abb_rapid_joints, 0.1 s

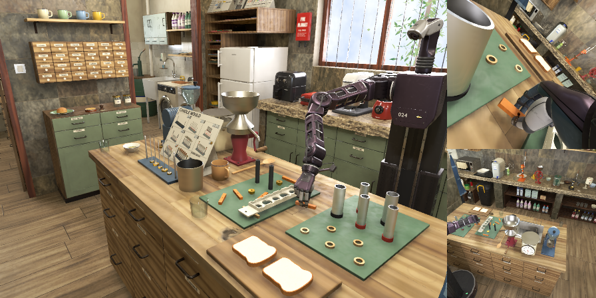R joints 80 34 -120 68 58 -25 57, 620 -196 937, -1 0 -100, 99 13 -1, 10, tips 12 27 105, 20 49 106, 5 50 106, -8 35 47, -18 35 42. Torso joints 817. Base. Camera 1618 302 1537, -69 -64 -33, -68 73 -1
MoveAbsJ [80.2,34.2,-120.2,67.8,57.8,-25.0,57.2], vmax, fine, tool0;
g_MoveTo 9.6;
Set_thumb [12.4,27.3,104.6];
Set_index [20.3,49.3,105.6];
Set_middle [4.7,49.7,105.6];
Set_ring [-8.1,35.5,47.2];
Set_little [-18.4,34.8,42.4];
Set_torso [817.0];
Set_base [0.0,0.0,0.0];

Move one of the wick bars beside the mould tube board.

MoveAbsJ [77.1,32.5,-120.0,63.9,56.3,-22.9,58.0], vmax, fine, tool0;
g_MoveTo 0.0;
Set_thumb [13.5,38.5,101.2];
Set_index [19.4,43.8,103.5];
Set_middle [4.6,45.3,103.4];
Set_ring [-8.2,34.7,48.0];
Set_little [-18.2,34.9,42.3];
